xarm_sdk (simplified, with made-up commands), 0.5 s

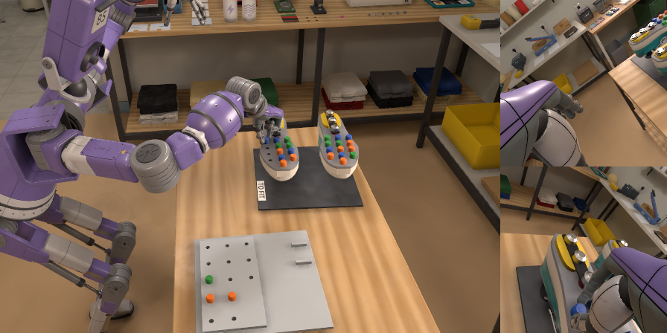R 640 -86 160, 0 1 -100, 75 67 1, 6, tips 15 32 124, 17 61 126, 7 45 63, -10 43 56. L 422 331 357, 0 0 -100, -100 0 0, 96, tips 15 12 123, 21 -106 124, 4 -106 125, -13 -107 122. Base. Camera 493 -1205 911, 7 79 -60, 100 -10 -1
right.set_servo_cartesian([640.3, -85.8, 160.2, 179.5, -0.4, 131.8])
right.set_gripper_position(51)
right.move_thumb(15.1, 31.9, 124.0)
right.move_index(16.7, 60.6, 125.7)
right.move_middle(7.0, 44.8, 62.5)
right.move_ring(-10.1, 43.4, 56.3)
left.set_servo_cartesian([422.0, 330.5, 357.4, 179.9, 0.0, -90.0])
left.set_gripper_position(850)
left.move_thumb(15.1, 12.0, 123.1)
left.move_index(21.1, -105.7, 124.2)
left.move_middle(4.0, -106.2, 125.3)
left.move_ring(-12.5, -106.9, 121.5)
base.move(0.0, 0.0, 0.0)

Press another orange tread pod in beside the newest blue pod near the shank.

right.set_servo_cartesian([622.6, -144.2, 190.9, 179.7, -0.3, 131.8])
right.set_gripper_position(159)
right.move_thumb(14.8, 22.6, 123.5)
right.move_index(14.5, 70.9, 125.2)
right.move_middle(7.0, 43.8, 67.0)
right.move_ring(-10.1, 41.9, 60.8)
left.set_servo_cartesian([421.5, 330.4, 358.0, 180.0, 0.0, -90.0])
base.move(-0.1, 0.0, 0.0)
